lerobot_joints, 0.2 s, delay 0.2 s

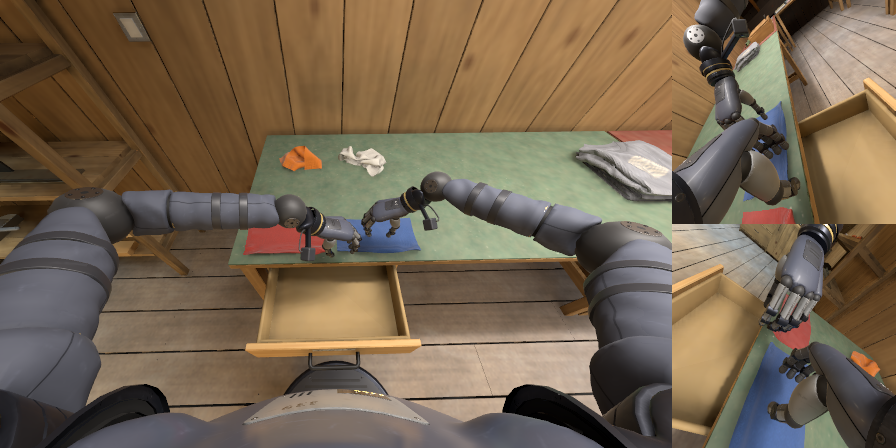R joints 68 44 -87 86 106 -50 -55, 534 -135 885, 0 3 -100, 12 99 3, 44, tips 15 17 125, 21 76 125, 4 76 125, -13 77 121, -27 79 109. L joints 77 32 -103 104 75 -33 -1, 459 -17 900, 1 -6 -100, -24 97 -6, 44, tips 15 -17 124, 21 -76 125, 4 -76 125, -13 -76 122, -28 -78 109. Torso joints 749. Base. Head 0 52. Camera 126 0 1453, 62 0 -79, 0 -100 0
{"right_j1.pos": 67.8, "right_j2.pos": 43.6, "right_j3.pos": -87.0, "right_j4.pos": 85.6, "right_j5.pos": 106.4, "right_j6.pos": -49.6, "right_j7.pos": -54.9, "right_grip.pos": 46, "right_thumb_x.pos": 15.0, "right_thumb_y.pos": 17.2, "right_thumb_z.pos": 124.6, "right_index_x.pos": 21.5, "right_index_y.pos": 76.3, "right_index_z.pos": 124.9, "right_middle_x.pos": 3.8, "right_middle_y.pos": 76.2, "right_middle_z.pos": 125.1, "right_ring_x.pos": -12.6, "right_ring_y.pos": 76.8, "right_ring_z.pos": 121.3, "right_little_x.pos": -26.9, "right_little_y.pos": 79.1, "right_little_z.pos": 109.4, "left_j1.pos": 77.0, "left_j2.pos": 31.8, "left_j3.pos": -102.7, "left_j4.pos": 103.7, "left_j5.pos": 74.9, "left_j6.pos": -33.4, "left_j7.pos": -1.0, "left_grip.pos": 46, "left_thumb_x.pos": 15.1, "left_thumb_y.pos": -17.4, "left_thumb_z.pos": 124.2, "left_index_x.pos": 21.1, "left_index_y.pos": -76.1, "left_index_z.pos": 125.1, "left_middle_x.pos": 4.2, "left_middle_y.pos": -76.5, "left_middle_z.pos": 125.1, "left_ring_x.pos": -12.8, "left_ring_y.pos": -76.5, "left_ring_z.pos": 121.8, "left_little_x.pos": -27.6, "left_little_y.pos": -78.4, "left_little_z.pos": 109.3, "t1.pos": 748.9, "forward.pos": 0.0, "left.pos": 0.0, "turn_left.pos": 0.0, "pan.pos": 0.0, "tilt.pos": 52.0}

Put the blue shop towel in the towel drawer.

{"right_j1.pos": 68.4, "right_j2.pos": 32.4, "right_j3.pos": -84.9, "right_j4.pos": 62.9, "right_j5.pos": 113.1, "right_j6.pos": -59.2, "right_j7.pos": -72.1, "right_grip.pos": 46, "right_thumb_x.pos": 15.1, "right_thumb_y.pos": 17.3, "right_thumb_z.pos": 124.6, "right_index_x.pos": 21.4, "right_index_y.pos": 75.9, "right_index_z.pos": 124.8, "right_middle_x.pos": 3.5, "right_middle_y.pos": 76.8, "right_middle_z.pos": 125.1, "right_ring_x.pos": -12.6, "right_ring_y.pos": 76.4, "right_ring_z.pos": 121.3, "right_little_x.pos": -27.0, "right_little_y.pos": 79.2, "right_little_z.pos": 109.4, "left_j1.pos": 74.8, "left_j2.pos": 15.6, "left_j3.pos": -101.3, "left_j4.pos": 81.9, "left_j5.pos": 91.4, "left_j6.pos": -36.5, "left_j7.pos": -22.4, "left_grip.pos": 46, "left_thumb_x.pos": 15.2, "left_thumb_y.pos": -17.2, "left_thumb_z.pos": 124.2, "left_index_x.pos": 21.1, "left_index_y.pos": -75.7, "left_index_z.pos": 125.1, "left_middle_x.pos": 4.2, "left_middle_y.pos": -76.5, "left_middle_z.pos": 125.0, "left_ring_x.pos": -12.8, "left_ring_y.pos": -76.6, "left_ring_z.pos": 121.8, "left_little_x.pos": -27.6, "left_little_y.pos": -78.1, "left_little_z.pos": 109.3, "t1.pos": 748.6, "forward.pos": 0.1, "left.pos": 0.0, "turn_left.pos": 0.0, "pan.pos": 0.0, "tilt.pos": 52.0}
